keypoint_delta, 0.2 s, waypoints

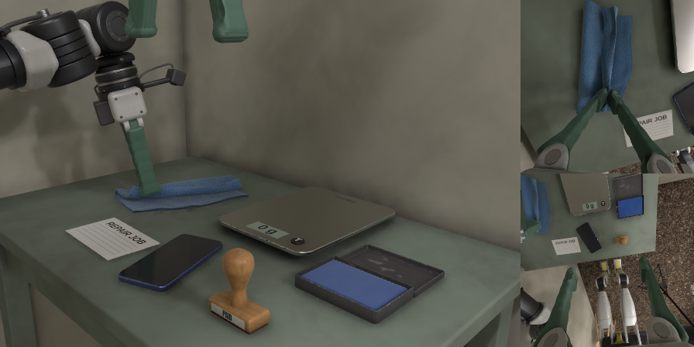R -74 9 510, 0 100 0, 70 0 -71, 124. L -178 263 807, 21 98 2, 36 -6 -93, 1. Camera 292, 0 29 96, 100 0 0

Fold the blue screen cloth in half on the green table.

R500500500 L497498498508499487495501516
